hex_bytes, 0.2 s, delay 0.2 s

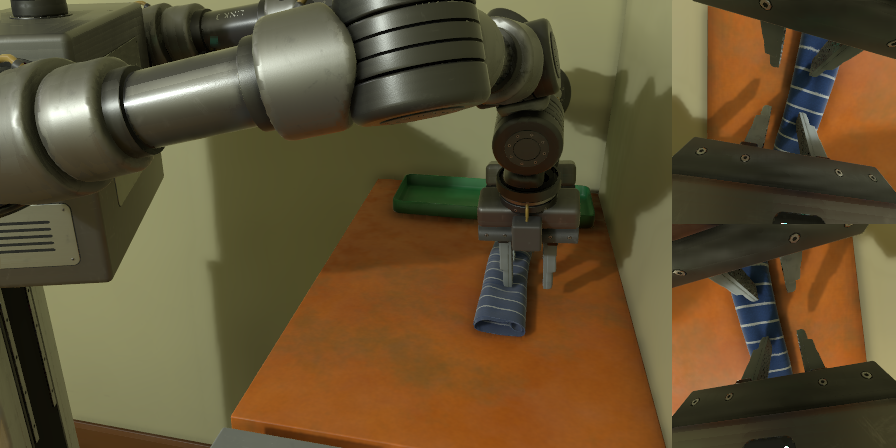R 232 391 726, 15 96 23, 95 -8 -29, 36. L 252 390 795, 2 98 -21, -95 8 29, 36. Base. Camera 1283, -1 40 92, 100 2 0

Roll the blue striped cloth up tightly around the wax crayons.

7A67657467C971D80A55A79489A74F8267887FF56B800800800
